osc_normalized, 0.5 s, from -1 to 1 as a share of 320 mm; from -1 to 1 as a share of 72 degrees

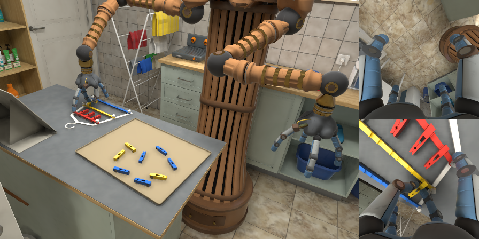R 369 -726 38, 0 0 -100, -24 -97 0, 8, tips 0 -13 179, 116 0 177, 0 14 178, -116 0 177. L 580 376 150, 0 0 -100, 0 -100 0, 195, tips 0 110 179, 110 0 179, 0 -110 179, -110 0 179. Base. Camera 1440 141 704, -83 -25 -50, -32 94 6

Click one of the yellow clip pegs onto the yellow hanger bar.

[-0.001, 0.003, -0.020, 0.001, 0.001, 0.009, 1.00, 0.000, 0.000, 0.000, 0.000, 0.000, 0.000, 0.000, 0.000, 0.000, 0.000, 0.000, 0.000, 0.000, 0.001, -0.001, 0.000, 0.000, 0.000, -1.00, 0.000, 0.000, 0.000, 0.000, 0.000, 0.000, 0.000, 0.000, 0.000, 0.000, 0.000, 0.000, 0.000, 0.000, 0.000]
